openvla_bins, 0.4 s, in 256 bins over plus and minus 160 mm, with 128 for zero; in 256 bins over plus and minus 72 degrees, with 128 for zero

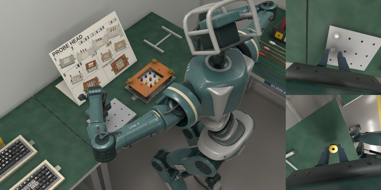R 313 -250 1869, 0 62 78, 55 66 -52, 27. L -194 124 1570, 1 63 78, 68 -58 46, 28. Base. Camera 1357, -1 -62 -78

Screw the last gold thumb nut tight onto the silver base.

81 154 81 128 112 108 1 128 128 128 128 128 128 65 128 128 128
